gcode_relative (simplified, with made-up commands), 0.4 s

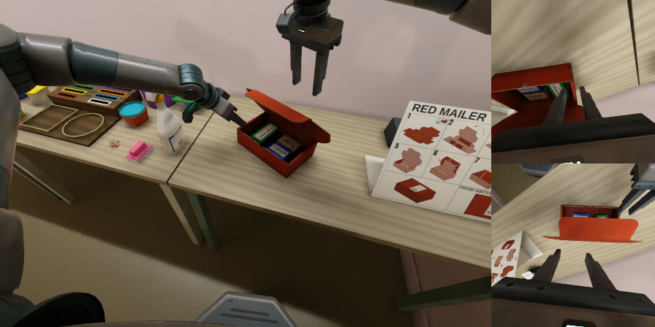R 672 -100 1072, 19 -19 -96, 72 69 1, 62. L 724 102 890, 47 -40 -79, 64 77 -1, 34. Base. Camera 133 9 1351, 64 7 -76, 11 -99 0

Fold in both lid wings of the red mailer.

T1 G91 G1 X1.4 Y-16.4 Z4.1 A-4.1 B-4.1 C15.4 S65.0
T2 G91 G1 X22.9 Y-19.6 Z-39.3 A-0.1 B-0.4 C0.0 S31.2
